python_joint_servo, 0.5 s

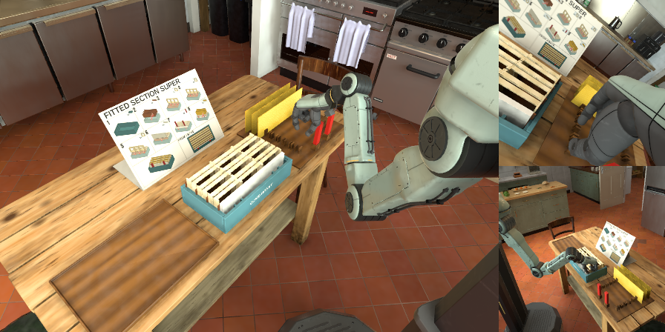R joints 17 21 109 28 -98 -33, 638 -50 176, 6 4 -100, 88 47 7, 14, tips 19 33 148, 21 80 150, 8 53 89, -13 49 79. Torso joints 617. Base. Camera -170 447 871, 68 -25 -69, -32 -95 2
arm.servo_j([0.290, 0.365, 1.907, 0.487, -1.707, -0.568])
arm.gripper.move(0.014)
arm.move_thumb(0.019, 0.033, 0.148)
arm.move_index(0.021, 0.080, 0.150)
arm.move_middle(0.008, 0.053, 0.089)
arm.move_ring(-0.013, 0.049, 0.079)
torso.move(0.617)
base.move(0.000, 0.000, 0.000)

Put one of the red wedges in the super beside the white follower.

arm.servo_j([0.416, 0.542, 1.605, 0.524, -1.669, -0.725])
arm.move_thumb(0.019, 0.034, 0.148)
arm.move_index(0.020, 0.079, 0.150)
arm.move_middle(0.007, 0.053, 0.090)
